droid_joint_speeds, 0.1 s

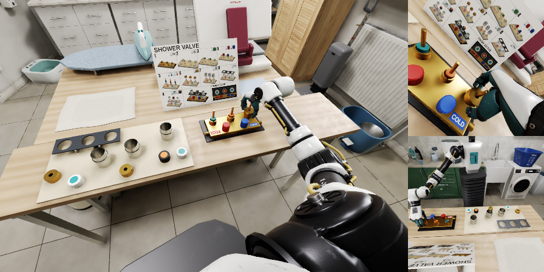R joints 19 48 82 48 -65 -4, 510 -536 61, -1 -1 -100, 100 -4 -1, 52, tips 15 13 124, 23 81 125, 6 80 126, -10 40 66, -21 39 59. Torso joints 335. Base. Camera 80 -44 630, 54 -32 -78, -48 -88 2

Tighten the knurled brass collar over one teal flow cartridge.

[0.73, -0.08, -0.93, 0.83, -0.71, -2.15, 0.57, 0.000, 0.000, 0.000, 0.000, 0.000, 0.000, 0.000, 0.000, 0.000, 0.000, 0.000, 0.000, 0.000, 0.000, 0.000, 0.000, 0.000, 0.000, 0.00]
